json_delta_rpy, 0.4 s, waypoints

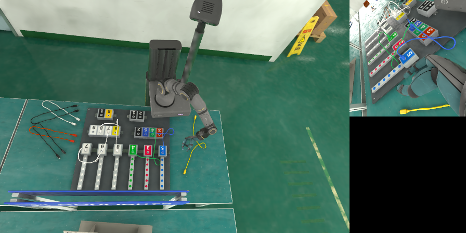R 457 90 141, 80 -50 -34, -60 -59 -54, 11, tips 13 23 104, 13 56 106, 5 37 62. Base. Camera 829 -224 1366, -44 20 -88, 14 98 15

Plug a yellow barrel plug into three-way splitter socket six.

{"arm": {"position": {"x": 30.6, "y": -25.3, "z": -0.4}, "rotation": {"roll": -7.1, "pitch": 20.8, "yaw": 12.7}, "grip": 0.13, "thumb": {"thumb_x": 0.1, "thumb_y": 0.2, "thumb_z": 0.1}, "index": {"index_x": -0.5, "index_y": -1.0, "index_z": -0.1}, "middle": {"middle_x": 0.0, "middle_y": 0.0, "middle_z": -0.1}}, "base": {"forward": 0.1, "left": 0.1, "turn_left": 0.0}}
